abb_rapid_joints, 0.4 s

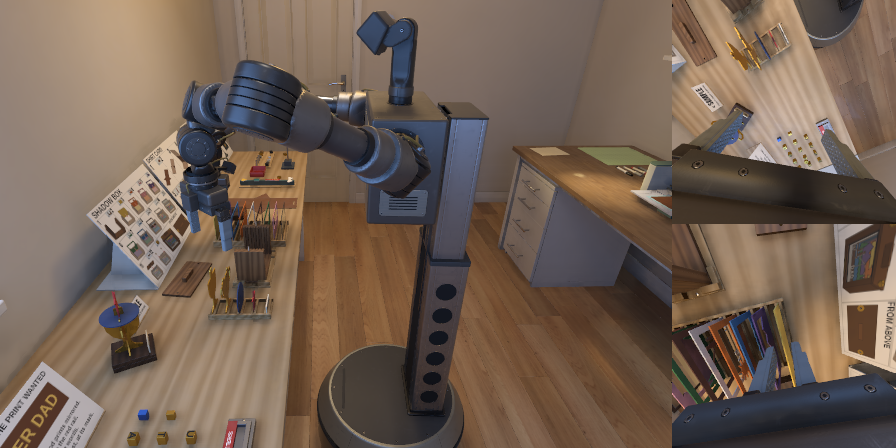R joints 96 13 -128 56 -62 25 -136, 661 -242 136, 0 0 -100, 100 6 0, 22. L joints 130 41 -124 112 -74 25 -153, 484 321 339, 0 0 -100, -77 63 0, 110. Torso joints 756. Base. Camera 187 1109 793, 2 -88 -47, -100 -3 1
T_ROB_R: MoveAbsJ [96.2,12.8,-127.9,56.0,-61.7,24.7,-135.8], vmax, fine, tool0;
T_ROB_R: g_MoveTo 21.8;
T_ROB_L: MoveAbsJ [130.0,40.7,-123.6,112.0,-74.2,25.1,-153.4], vmax, fine, tool0;
T_ROB_L: g_MoveTo 110.0;
Set_torso [755.7];
Set_base [0.0,0.0,0.0];

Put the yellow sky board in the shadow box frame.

T_ROB_R: MoveAbsJ [94.1,12.4,-128.4,54.6,-60.2,24.0,-135.9], vmax, fine, tool0;
Set_base [0.2,0.0,0.0];
